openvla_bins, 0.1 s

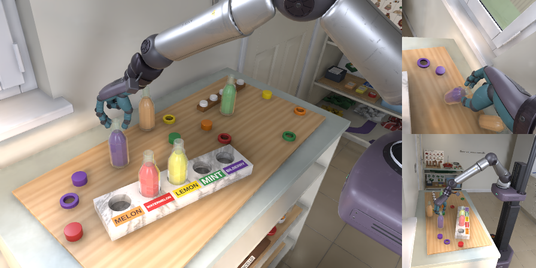R -222 -29 840, -7 79 60, -98 -16 10, 28, tips 15 24 124, 24 67 125, 6 68 125, -10 40 65, -22 39 59. Base. Camera 1491, 7 -80 -60

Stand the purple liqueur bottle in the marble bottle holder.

128 128 128 128 128 128 54 128 128 128 128 127 128 128 127 128 128 128 128 128 128 128 128 128 128
